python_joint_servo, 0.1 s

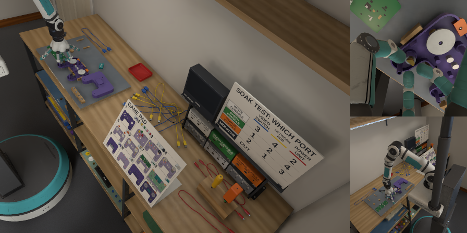R joints -19 51 111 -1 18 118, 496 153 863, 0 0 -100, -14 -99 0, 24, tips 0 -20 133, 113 -37 129, 12 16 133, -12 16 133, -113 -37 129. Torso joints 829. Base. Camera 40 -1109 1983, 51 37 -78, 73 -66 17
arm.servo_j([-0.339, 0.889, 1.941, -0.014, 0.308, 2.063])
arm.gripper.move(0.024)
arm.move_thumb(0.000, -0.020, 0.133)
arm.move_index(0.113, -0.037, 0.129)
arm.move_middle(0.012, 0.016, 0.133)
arm.move_ring(-0.012, 0.016, 0.133)
arm.move_little(-0.113, -0.037, 0.129)
torso.move(0.829)
base.move(0.000, 0.000, 0.000)

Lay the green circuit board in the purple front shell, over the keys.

arm.servo_j([-0.379, 0.880, 1.901, -0.004, 0.360, 1.819])
arm.gripper.move(0.025)
arm.move_ring(-0.012, 0.017, 0.133)
arm.move_little(-0.113, -0.036, 0.129)
